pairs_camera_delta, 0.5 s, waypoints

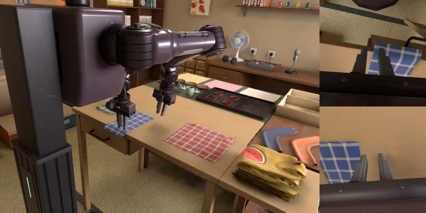R 4 29 1193, -20 85 48, 77 44 -46, 20. L -166 86 1035, -6 87 48, -86 -29 42, 20. Base. Camera 1332, 6 -92 -39

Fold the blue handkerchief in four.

R: position x=+0 y=+0 z=+0 | L: position x=-1 y=+2 z=+1 | base forward=+0 left=+0 turn_left=+0.0
